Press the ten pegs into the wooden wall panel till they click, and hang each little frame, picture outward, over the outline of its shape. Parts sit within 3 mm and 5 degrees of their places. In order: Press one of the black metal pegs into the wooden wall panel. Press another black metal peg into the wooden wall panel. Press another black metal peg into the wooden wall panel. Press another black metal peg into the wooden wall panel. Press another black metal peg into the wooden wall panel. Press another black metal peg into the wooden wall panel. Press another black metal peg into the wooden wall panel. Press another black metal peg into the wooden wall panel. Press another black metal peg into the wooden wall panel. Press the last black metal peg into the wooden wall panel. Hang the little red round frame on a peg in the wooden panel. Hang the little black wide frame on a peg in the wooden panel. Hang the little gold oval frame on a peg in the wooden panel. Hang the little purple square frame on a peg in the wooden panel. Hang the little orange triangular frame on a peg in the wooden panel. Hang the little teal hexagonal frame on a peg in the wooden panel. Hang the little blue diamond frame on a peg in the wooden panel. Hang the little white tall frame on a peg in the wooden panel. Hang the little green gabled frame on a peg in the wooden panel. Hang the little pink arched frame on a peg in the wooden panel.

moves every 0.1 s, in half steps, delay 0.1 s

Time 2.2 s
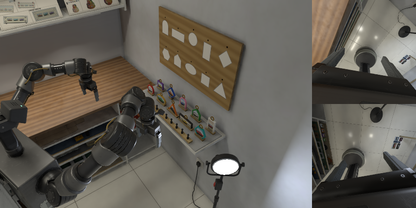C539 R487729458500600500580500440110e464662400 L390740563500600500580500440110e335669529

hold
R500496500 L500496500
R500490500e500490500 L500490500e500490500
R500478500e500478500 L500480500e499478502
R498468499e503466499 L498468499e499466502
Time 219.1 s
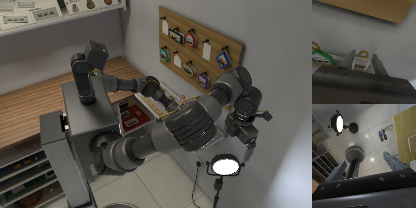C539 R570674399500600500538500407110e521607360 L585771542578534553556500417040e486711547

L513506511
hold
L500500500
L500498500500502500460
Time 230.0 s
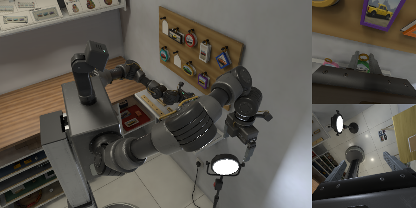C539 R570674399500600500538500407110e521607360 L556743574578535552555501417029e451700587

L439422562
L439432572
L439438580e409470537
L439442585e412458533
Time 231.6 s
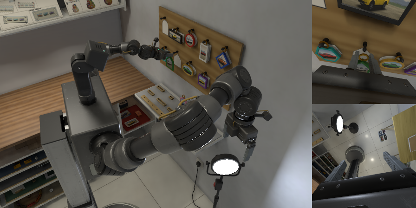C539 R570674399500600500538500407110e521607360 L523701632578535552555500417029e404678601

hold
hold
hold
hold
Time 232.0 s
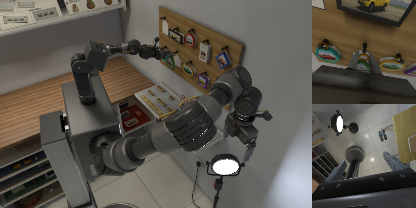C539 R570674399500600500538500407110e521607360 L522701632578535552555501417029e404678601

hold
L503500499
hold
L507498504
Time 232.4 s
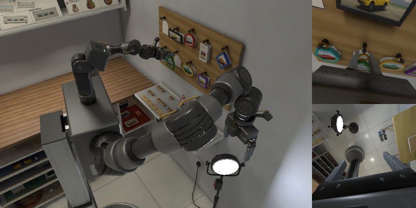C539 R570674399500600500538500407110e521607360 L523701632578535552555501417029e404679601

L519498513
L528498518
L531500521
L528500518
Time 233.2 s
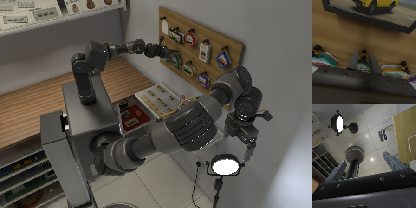C539 R570674399500600500538500407110e521607360 L531702637578535552555501417029e412680601

hold
hold
hold
hold
L498500499500500500511
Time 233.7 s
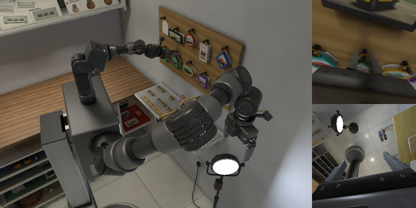C539 R570674399500600500538500407110e521607360 L531703637578535552555501417029e412681601

hold
hold
hold
L497500497500500500512
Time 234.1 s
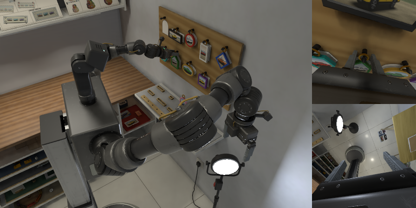C539 R570674399500600500538500407110e521607360 L531703637578535552555501417040e412681601

L474498483
L453500465
L443516445
L454538431501500498500
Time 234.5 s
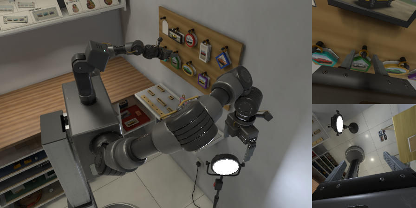C539 R570675399500600500538500407110e521607360 L525703633578535552555501417052e404680601

L483566431e489514496
L513586437e518528498
L530594443e539538496
L532594443
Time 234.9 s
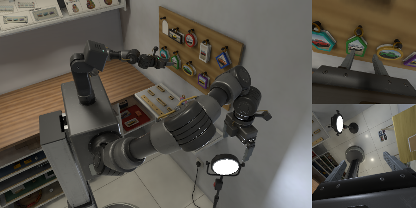C539 R570674399500600500538500407110e521607360 L523719618578534552555500417052e405685600

L530592443500498500500
L526592441
L528592442
L529592446501500498500e556562479
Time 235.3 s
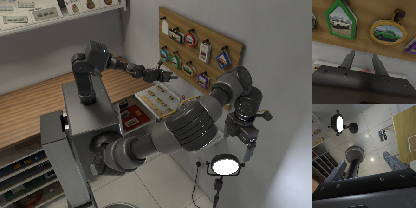C539 R570674399500600500538500407110e521607360 L529736607578535553556500417052e416697598

L531598458e557562475
L531602471e555562470
L530600487
L526592498
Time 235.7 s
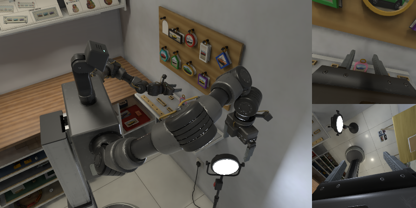C539 R570674399500600500538500407110e521607360 L535756600578534553556500417052e427709592

L520574505
L513550506
L505524504
L502508501
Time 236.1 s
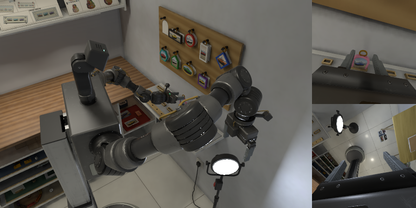C539 R570674399500600500538500407110e521607360 L539770601578534553556500417052e431716588

hold
hold
hold
hold
L515506511500500500488
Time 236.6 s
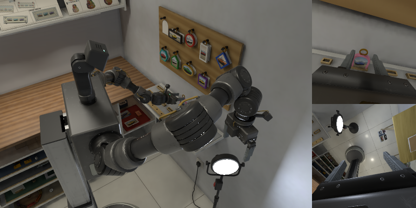C539 R570674399500600500538500407110e521607360 L539771601578534553556500417052e431716588

L529512520
L533514522497500501500e528500493
L526512517
L513506511
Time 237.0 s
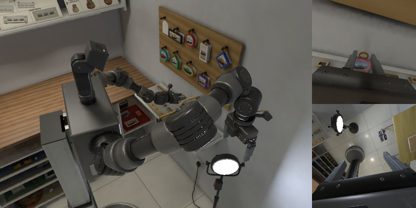C539 R570675399500600500538500407110e521607360 L545773605578535553556500417040e436717586

hold
L500498500
L500498500500500500460
hold
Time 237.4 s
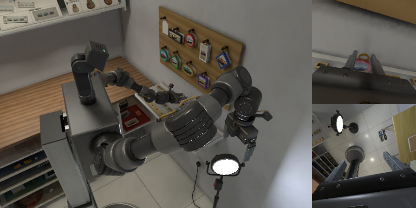C539 R570674399500600500538500407110e521607360 L545773605578535553556500417039e436717586

hold
hold
hold
hold
L499472497501500498500
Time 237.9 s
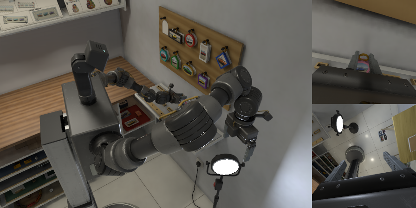C539 R570674399500600500538500407110e521607360 L546773605578535553556500417029e436717586

L498442495
L488412492
L475400487500502500500e462446536
L464392488e454440537
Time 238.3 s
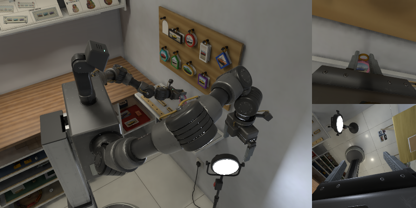C539 R570675399500600500538500407110e521607360 L543758604578534552556500417029e431710591

L458394494e449440533
L456396506e445438530
L455396521
L454400535
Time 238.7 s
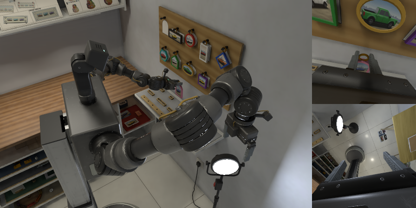C539 R570674399500600500538500407110e521607360 L535737604578534552556500417029e420697597

L454402548
L453406556
L455408558
L457410559
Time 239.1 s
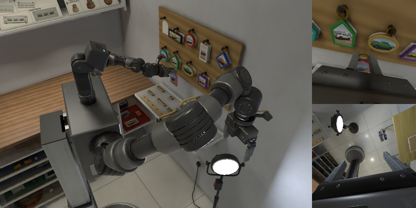C539 R570674399500600500538500407110e521607360 L525717615578534552555500417029e407686600

L458410560
L458410562
L456410561
L456410561
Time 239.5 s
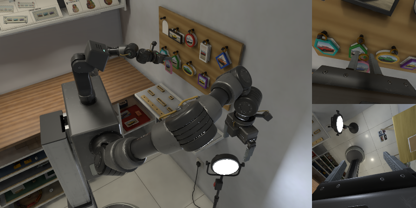C539 R570674399500600500538500407110e521607360 L516699627578534552555500417029e397678600

L457410559
L457410559
L458410560
L458410560
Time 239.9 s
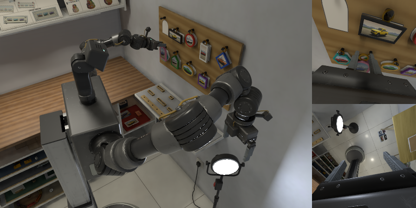C539 R570674399500600500538500407110e521607360 L507681639578534552555499417029e392673599

L456410561
L457412559
L460412560e515476501
L478418564e535472503
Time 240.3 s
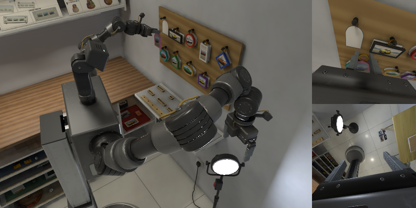C539 R570674399500600500538500407110e521607360 L499663652578534552555499417029e393669599

L500430563e555468506
L520454551502498501500
L530476536
L523492519
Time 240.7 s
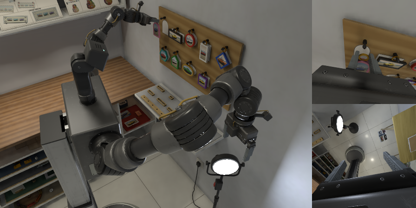C539 R570674399500600500538500407110e521607360 L501652662578534552555500417029e403664600

hold
hold
hold
hold
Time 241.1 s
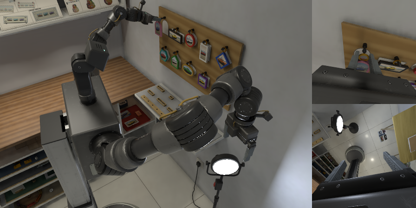C539 R570674399500600500538500407110e521607360 L502652663578534553556500417029e405664600

hold
hold
hold
L512500508
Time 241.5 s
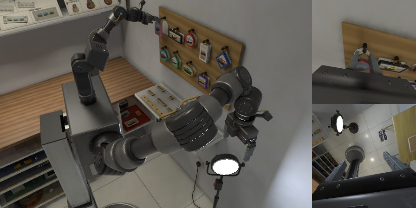C539 R570674399500600500538500407110e521607360 L502652663578534553556500417029e405664600

L524498517
L533500522
L533500520
L526500515
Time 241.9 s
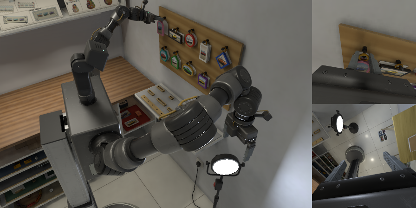C539 R570674399500600500538500407110e521607360 L509653667578534552556500417029e412662600

L516502510
L504506506
L499508502
L500506500
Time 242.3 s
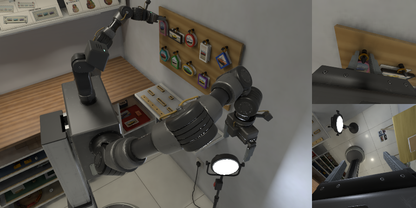C539 R570674399500600500538500407110e521607360 L510654669578534553556500417029e414662600

hold
hold
hold
hold
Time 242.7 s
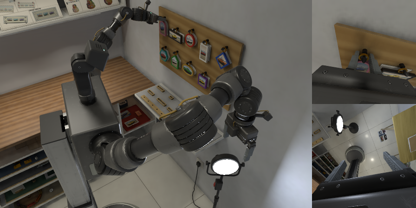C539 R570674399500600500538500407110e521607360 L510654669578534553556500417029e414662600

L498500499500500500511
hold
hold
hold
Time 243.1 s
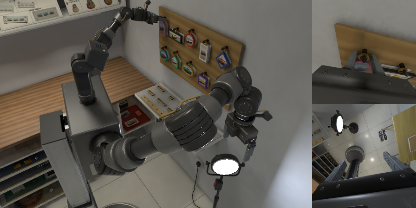C539 R570674399500600500538500407110e521607360 L510654669578534553556500417040e414662600

L490500492500500500520
L469498479
L445496462
L429496448
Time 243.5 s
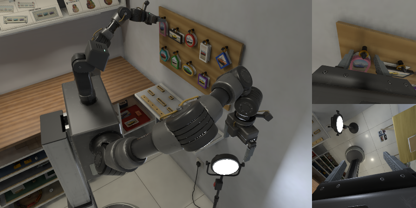C539 R570675399500600500538500407110e521607360 L505654665578534553556500417060e407664600

L430502434
L442510421
L460514414
L470516416
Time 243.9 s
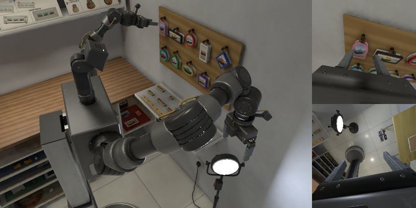C539 R569674399500600500538500407110e521607360 L492655650578533553556500417060e391667599

L477514431
L481512449
L488506468
hold
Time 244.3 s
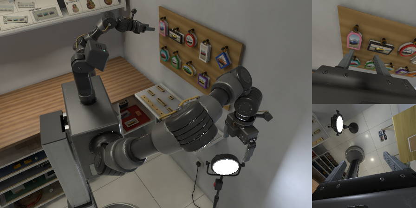C539 R570674399500600500538500407110e521607360 L488658638578534553556500417060e384668597

hold
hold
hold
L501500498
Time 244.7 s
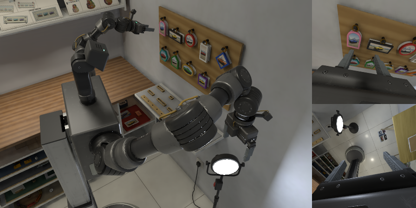C539 R570674399500600500538500407110e521607360 L489658638578534553556500417060e384668597

hold
hold
hold
hold
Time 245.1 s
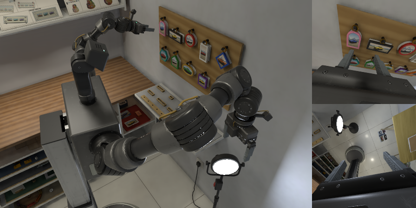C539 R570674399500600500538500407110e521607360 L488658638578534553556500417060e384668597

hold
hold
hold
hold
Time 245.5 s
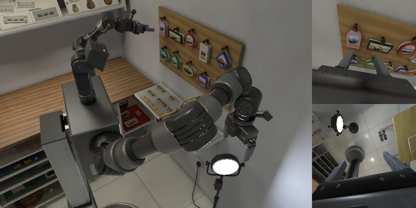C539 R570674399500600500538500407110e521607360 L489658638578534553556500417060e384668597

hold
hold
hold
hold
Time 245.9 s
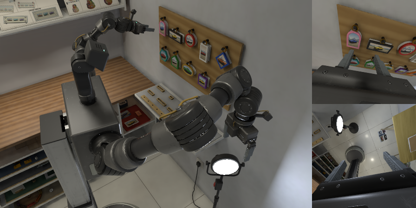C539 R570674399500600500538500407110e521607360 L489658638578534553556500417060e384668597

done
